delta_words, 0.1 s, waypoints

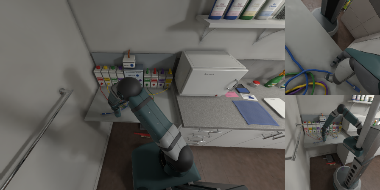R -215 783 470, -9 75 65, 0 65 -76, 17, tips 15 25 124, 15 70 125, 6 43 71. Base. Head -10 49. Camera 1661, 0 76 65, 100 0 0

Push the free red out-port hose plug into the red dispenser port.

R left 1 up 1 near 1 tipaway 0 close 2t499501500i500499500m500500503 B500500500 E499500
